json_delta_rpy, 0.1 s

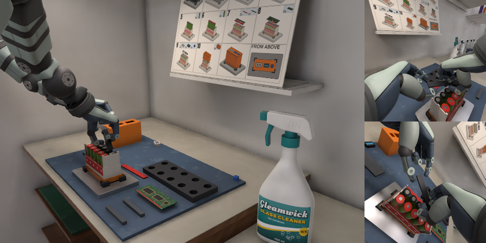R 459 53 101, 0 0 -100, 100 5 0, 0, tips 15 31 90, 15 48 92, 6 37 62, -8 34 55. L 480 112 136, -12 -80 -59, -96 24 -13, 16, tips 13 -19 104, 13 -59 105, 5 -37 62, -8 -34 55. Base. Camera 192 -672 378, 55 79 -28, 81 -58 -2

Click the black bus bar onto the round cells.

{"left": {"position": {"x": -0.3, "y": -3.2, "z": -2.6}, "rotation": {"roll": -0.1, "pitch": -0.4, "yaw": 0.1}}}
